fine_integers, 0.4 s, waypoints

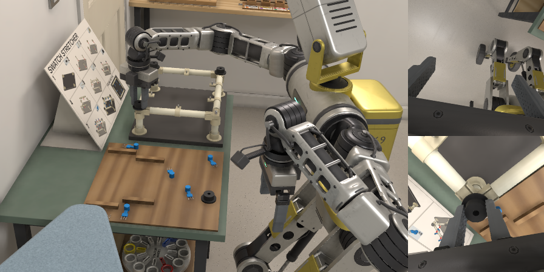R 504 -339 123, 0 0 -100, -79 61 0, 28. L 239 295 223, 0 0 -100, 0 -100 0, 110. Base. Camera 508 1121 920, -12 -84 -53, -99 11 5
50416,-33892,12284,13869,-28185,9,2825,23906,29545,22322,31410,19,-7,11000,0,0,0

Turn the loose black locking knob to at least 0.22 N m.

50326,-33937,12300,24536,-19633,12,4325,23903,29548,22320,31406,19,-6,11000,0,0,0
